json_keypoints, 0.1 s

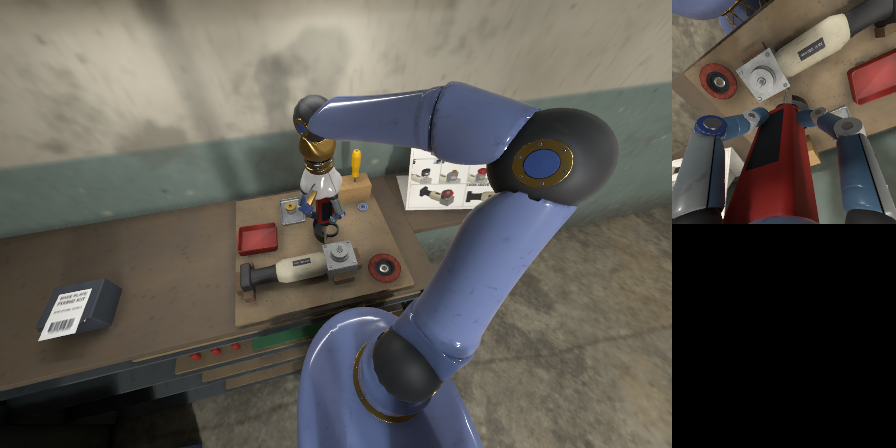R 420 58 220, 1 -3 -100, 87 49 -1, 39, tips 0 -28 145, 20 13 144, -26 16 146. Base. Head -14 52. Camera 13 132 695, 60 -15 -78, -25 -97 0
{"arm": {"points": [418.5, 62.3, 340.1, 394.2, 44.0, 220.4, 445.1, 72.9, 219.9], "thumb": [0.0, -28.3, 145.3], "index": [19.6, 12.7, 144.2], "middle": [-25.6, 15.8, 146.3]}, "base": [0.0, 0.0, 0.000], "head": [-0.250, 0.901]}

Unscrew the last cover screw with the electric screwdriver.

{"arm": {"points": [436.1, 56.3, 353.4, 418.2, 41.8, 233.6, 456.5, 63.1, 233.3], "thumb": [0.0, 3.4, 128.3], "index": [-14.5, -8.0, 118.2], "middle": [13.4, -8.7, 118.9]}, "base": [0.1, -0.1, 0.000], "head": [-0.252, 0.900]}
